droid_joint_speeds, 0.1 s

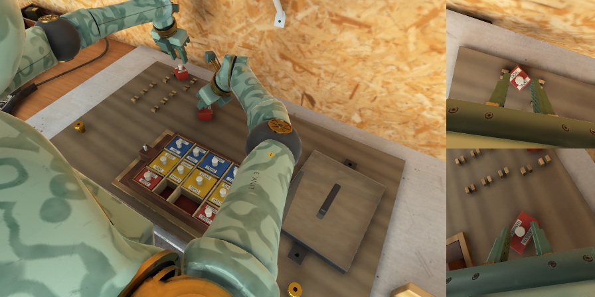R joints 89 -5 -89 43 -98 61 -53, 635 126 63, 12 55 -83, 98 -22 0, 35. L joints 95 24 -84 36 102 -80 -140, 748 314 93, 31 2 -95, 7 -100 1, 36. Torso joints 222. Base. Camera 114 -270 639, 53 34 -78, 54 -84 0

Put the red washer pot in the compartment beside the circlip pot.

[0.00, 0.00, 0.00, -0.01, 0.00, 0.00, -0.01, 0.95, 0.00, -0.01, 0.00, -0.01, 0.00, 0.00, -0.01, 0.68, 0.000, 0.000, 0.000, 0.00]
